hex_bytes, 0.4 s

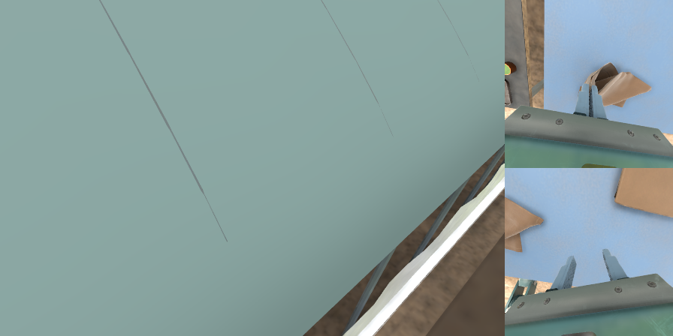R 95 876 1183, 0 100 0, -43 0 -90, 50. L 518 815 1441, 0 100 -1, -77 0 -63, 3. Base. Camera 1065, 1 66 75, 100 -2 0

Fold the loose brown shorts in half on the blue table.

8008008008008008008AE81358D7CE800800800FFF800800800
